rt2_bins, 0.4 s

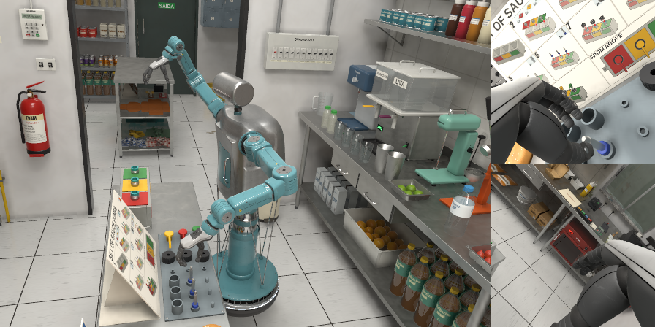R 403 -408 487, 0 0 -100, 100 0 0, 96, tips 15 -12 123, 21 106 124, 4 106 125. L 449 607 102, 0 -1 -100, -100 -7 0, 34, tips 15 -23 124, 24 -72 126, 6 -71 125. Base. Camera 731 1739 1039, -34 -84 -42, -94 34 8

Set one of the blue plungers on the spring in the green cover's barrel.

0 128 128 128 128 128 128 0 128 128 128 128 128 128 128 128 128 127 132 123 129 129 126 167 128 128 128 128 128 128 128 128 128 128 128 128
